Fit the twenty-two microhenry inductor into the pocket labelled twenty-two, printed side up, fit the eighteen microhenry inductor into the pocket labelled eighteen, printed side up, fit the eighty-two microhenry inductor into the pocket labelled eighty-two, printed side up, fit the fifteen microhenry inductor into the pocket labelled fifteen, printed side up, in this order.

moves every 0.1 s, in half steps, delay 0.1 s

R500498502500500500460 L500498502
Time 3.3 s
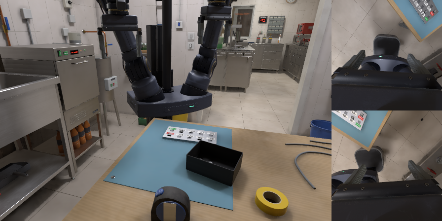C521 R463520429500600500408500461110e439463503 L549510462500600500408500461110e571461536

R506502500500502500460
R516510497500508500460
R532522491500512500500
R549534484500516500460
R567548477500518500460
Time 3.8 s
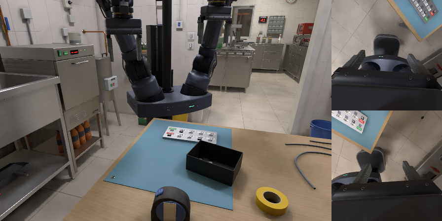C521 R469524426500600501405500469067e439464498 L549510462500600500408500461110e571461536

R583560473498520500460
R589564468498522500470
R589564468500524500500 L500500504
R587566468500526498500
R587570470498526498500
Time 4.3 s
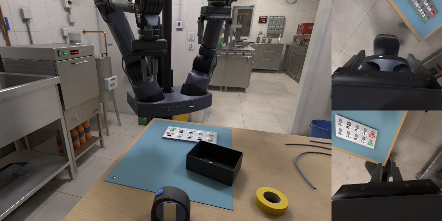C521 R495544416500600501400500492022e444469477 L549510462500600500408500461110e571461536

R579574473498526500500
R573582475498526500500
R563590477500524498500
R551592480500522498500
R537582486498522500500
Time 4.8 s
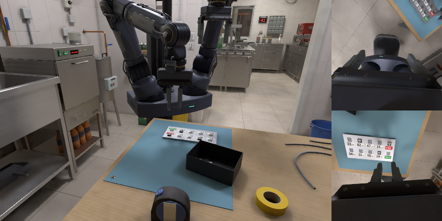C521 R511565410500600501401500513022e456478459 L549510462500600500408500461110e571461536

R526570491498520500500e524530463
R514550495498516498500
R508534498500512498500
R504516500498508500500
hold
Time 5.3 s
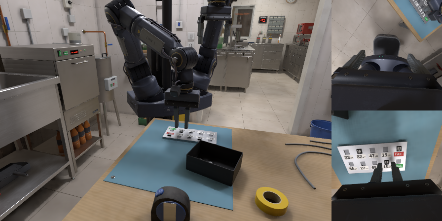C521 R515578409500600500403500526022e461483453 L549510462500600500408500461110e571461536

hold
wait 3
R500496504
hold
hold
hold
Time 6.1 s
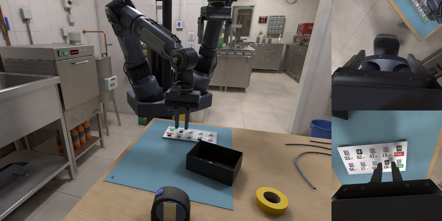C521 R515577409500600500404500526022e461483453 L549510462500600500408500461110e571461536

R498506500
R498514498
R498514500
R498510500
hold
hold
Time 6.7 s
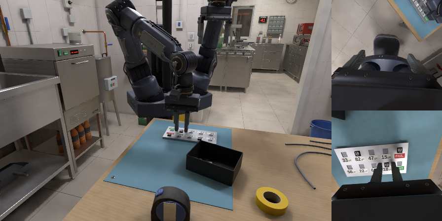C521 R514580408500600500404500526022e461484452 L549510462500600500408500461110e571461536

hold
R500500502
R500502502
hold
hold
R500498502500500500478
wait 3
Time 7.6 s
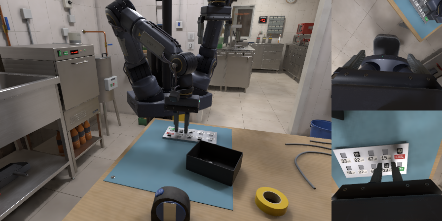C521 R514581408500600500404500526022e461484452 L549510462500600500408500461110e571461536

hold
hold
hold
hold
R500490502
R504482500
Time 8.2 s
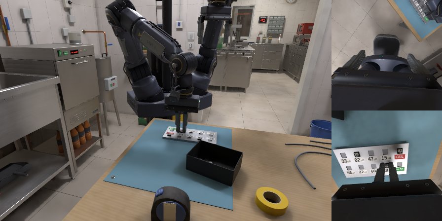C521 R514580408500600500404500526011e461484452 L549510462500600500408500461110e571461536

R524474495
R546474490
R565488485
R571504483
R554514488
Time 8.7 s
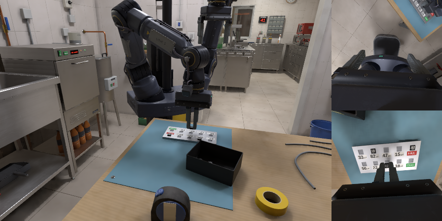C521 R527577405500600500404500526011e470488449 L549510462500600500408500461110e571461536

R528516495
R510510498
hold
hold
hold
R500502502
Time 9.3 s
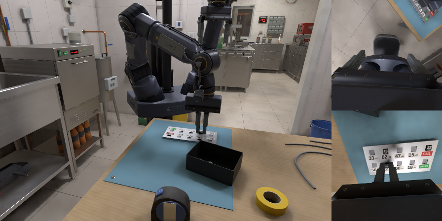C521 R531579404500600500404500526011e473490447 L549510462500600500408500461110e571461536

R500506502
R498506502
R498504502
hold
R500502502
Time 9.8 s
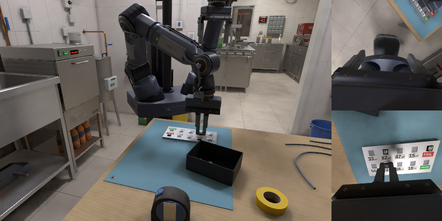C521 R531581404500600500404500526011e474490447 L549510462500600500408500461110e571461536

hold
hold
R500500502500500500511
R500498502
hold
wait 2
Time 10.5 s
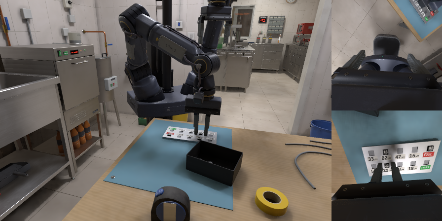C521 R531581404500600500404500526022e474490447 L549510462500600500408500461110e571461536

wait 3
R500490502
R498482500
R496476490
R493478478
R491488468
R489498464
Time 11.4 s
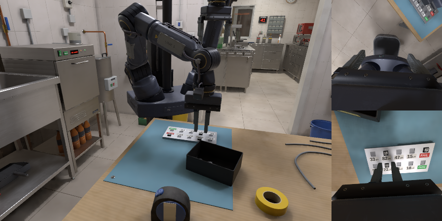C521 R530576399500600500404500526022e473490447 L549510462500600500408500461110e571461536

R491504472
R495506486
R500504496
hold
hold
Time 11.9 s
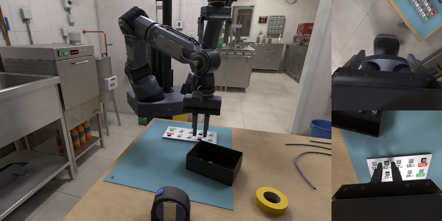C521 R528578395500600500404500526022e474493445 L549510462500600500408500461110e571461536

hold
R500504502
R500512502
R498514502
R498510502
R500504502
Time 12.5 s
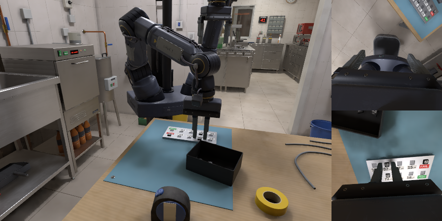C521 R528580395500600500404500526022e474494444 L549510462500600500408500461110e571461536

hold
hold
hold
R500498502500500500478
hold
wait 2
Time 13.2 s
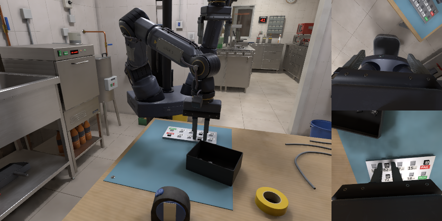C521 R529580395500600500404500526012e474494444 L549510462500600500408500461110e571461536

hold
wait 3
R500492502
R498484504e492500500
R489476512
R473476525
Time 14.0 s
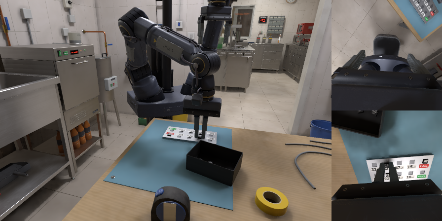C521 R528578396500600500404500526011e472493445 L549510462500600500408500461110e571461536

R458482540
R448492550
R450502548
R460510540
R475514527
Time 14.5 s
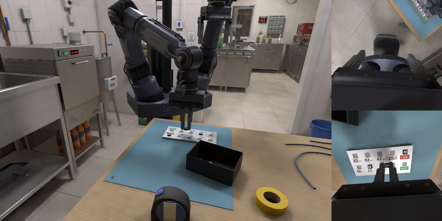C521 R516577407500600500404500526011e462484452 L549510462500600500408500461110e571461536

R489512514
R496508506
R498502502
hold
hold
R500502502
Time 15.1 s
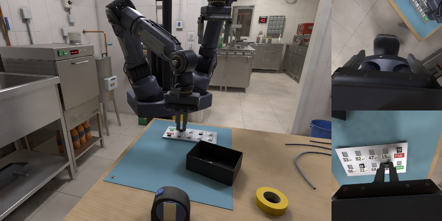C521 R514579408500600500404500526011e461484453 L549510462500600500408500461110e571461536

R500504502
R500506502
R500504502
R500502502
R500502502
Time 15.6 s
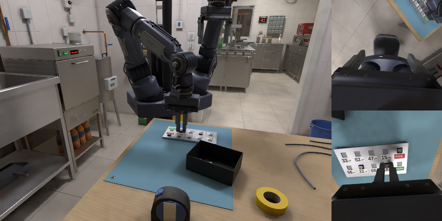C521 R514580408500600500404500526011e461484452 L549510462500600500408500461110e571461536

hold
hold
R500500502500500500511
R500498502
hold
hold
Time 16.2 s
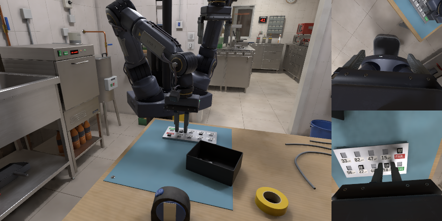C521 R514580408500600500404500526022e461484452 L549510462500600500408500461110e571461536

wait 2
R500490502
R498482500
R486478493
R471478483
R459486478
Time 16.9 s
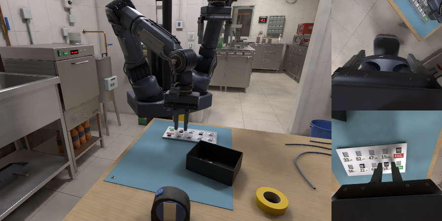C521 R512577407500600500404500526022e459483454 L549510462500600500408500461110e571461536

R455498474
R465504481
R478506489
R492504496
hold
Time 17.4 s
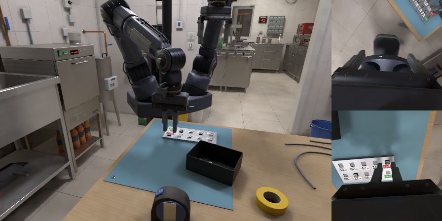C521 R504577402500600500404500526022e456484453 L549510462500600500408500461110e571461536

hold
hold
R500506502
R500512502e496510490
R500514502
R500510502
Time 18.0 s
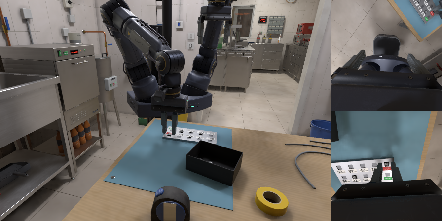C521 R504579402500600500404500527022e456485452 L549510462500600500408500461110e571461536

hold
hold
hold
R500498502500500500478
hold
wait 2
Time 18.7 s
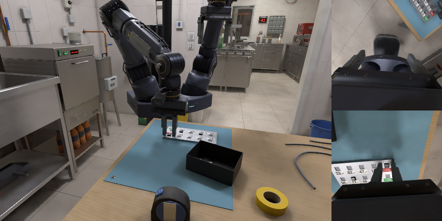C521 R504580402500600500404500526012e456485452 L549510462500600500408500461110e571461536

hold
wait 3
R500492502
R504482502
R520474497
R542474492
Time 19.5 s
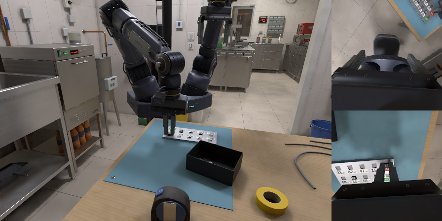C521 R504578402500600500404500527011e456485452 L549510462500600500408500461110e571461536

R569482483
R589492476
R587504478
R573510483
R544514490
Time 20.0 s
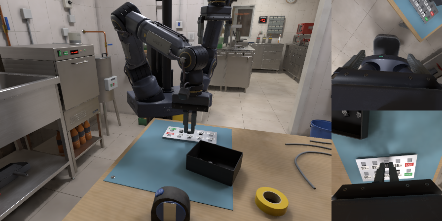C521 R526576396499600501404499527011e471492446 L549510462500600500408500461110e571461536

R522514495
R506510500
hold
R500500502
hold
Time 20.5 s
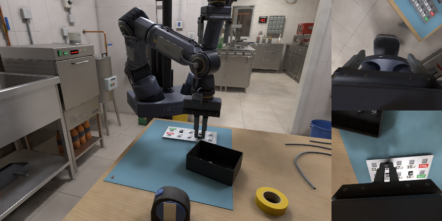C521 R528579395500600500404500526011e474494444 L549510462500600500408500461110e571461536

hold
R500502502
R500504502
R500506502
R500504502
R498502502
R500502502
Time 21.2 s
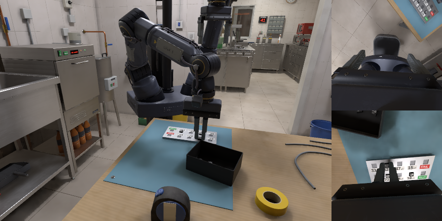C521 R529580395500600500404500526011e474494444 L549510462500600500408500461110e571461536

R500502502
R500500502
hold
hold
R500500502500500500511
R500498502
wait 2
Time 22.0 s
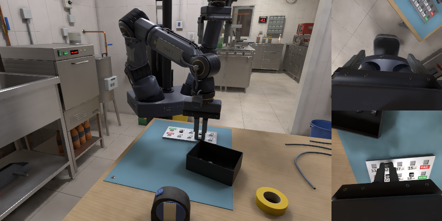C521 R529580395500600500404500526019e474494444 L549510462500600500408500461110e571461536

hold
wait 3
R500490502
R500482500
R500468492498494500500
R501454478494486500500
